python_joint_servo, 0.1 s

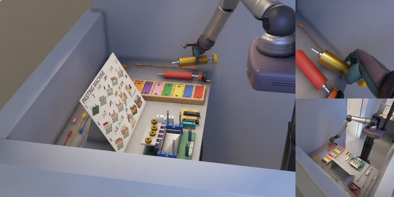R joints 64 88 11 65 30 -26 -31, 399 -577 96, 7 -20 -98, 31 -93 21, 25, tips 15 21 124, 15 77 125, 6 44 66, -10 41 58, -21 40 53. Torso joints 971. Base. Camera 221 1437 1156, 18 -82 -54, -98 -20 -3
arm.servo_j([1.120, 1.528, 0.186, 1.139, 0.525, -0.461, -0.533])
arm.gripper.move(0.025)
arm.move_thumb(0.015, 0.021, 0.124)
arm.move_index(0.015, 0.077, 0.125)
arm.move_middle(0.006, 0.044, 0.066)
arm.move_ring(-0.010, 0.041, 0.058)
arm.move_little(-0.021, 0.040, 0.053)
torso.move(0.971)
base.move(0.000, 0.000, 0.000)

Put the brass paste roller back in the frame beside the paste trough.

arm.servo_j([1.188, 1.424, 0.281, 1.410, 0.279, -0.576, -0.460])
arm.gripper.move(0.010)
arm.move_thumb(0.020, 0.065, 0.105)
arm.move_index(0.023, 0.028, 0.103)
arm.move_middle(0.006, 0.044, 0.064)
arm.move_ring(-0.010, 0.041, 0.057)
